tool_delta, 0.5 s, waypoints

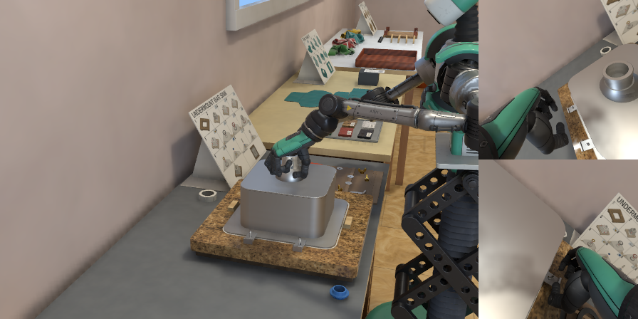R 130 670 1559, -1 100 -2, -96 0 29, 14, tips 18 27 106, 17 67 108, 6 44 74, -10 41 65, -21 39 59. L 117 522 1231, 0 100 0, 97 0 -23, 13, tips 17 -27 106, 17 -67 107, 7 -43 74, -9 -40 66, -21 -39 60. Base. Camera 1513, 0 36 93, 100 0 0

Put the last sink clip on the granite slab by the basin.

R496500480500500500501t500501500m500500500r500499501l500500500 L500500500t500500501i500500500m500500500r500500500l500500500
